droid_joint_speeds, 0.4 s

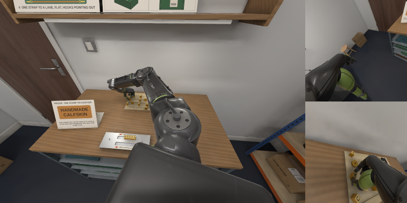R joints 83 59 -112 55 67 -77 116, 463 -635 33, 0 -1 -100, -33 -94 0, 7, tips 15 31 124, 15 63 125, 6 43 74, -10 40 66, -22 39 59. L joints 99 84 -53 124 93 -99 39, 350 351 384, 0 0 -100, -100 0 0, 96, tips 15 12 123, 21 -106 124, 4 -106 125, -13 -107 122, -28 -104 102. Torso joints 421. Base. Head -70 42. Camera 50 -79 597, 25 -69 -67, -94 -34 0

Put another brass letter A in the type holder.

[0.06, 0.04, 0.01, 0.07, -0.03, -0.06, -0.02, 1.00, 0.003, 0.014, -0.004, 0.004, -0.014, -0.004, 0.000, -0.001, -0.003, 0.000, -0.001, -0.003, 0.000, 0.000, -0.003, 0.00, 0.00, 0.00, 0.00, 0.00, 0.00, 0.00, 0.00, 0.000, 0.000, 0.000, 0.000, 0.000, 0.000, 0.000, 0.000, 0.000, 0.000, 0.000, 0.000, 0.000, 0.000, 0.000, 0.000, 0.000, 0.000, 0.000, 0.00, 0.00]
